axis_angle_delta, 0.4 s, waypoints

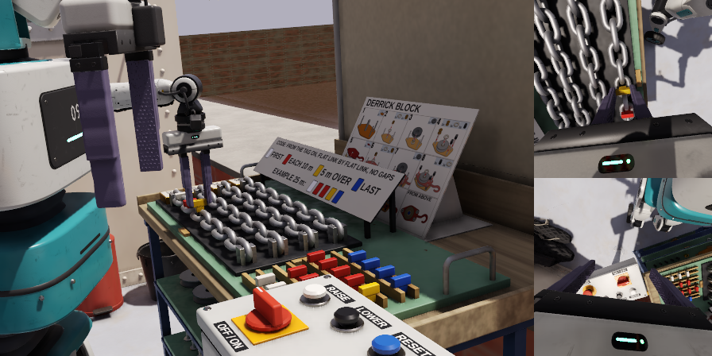R 290 -235 329, 0 0 -100, 0 100 0, 128. L 194 528 89, 0 0 -100, -89 -46 0, 33. Base. Camera 470 -797 454, -8 97 -24, 99 7 -8

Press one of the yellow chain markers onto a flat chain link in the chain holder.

right position: 0.0 0.0 0.0
left position: 0.0 0.0 -2.9; rotation: 0.51 -0.85 0.17 0.1; gripper: 2.3
base: 0.0 0.0 0.0
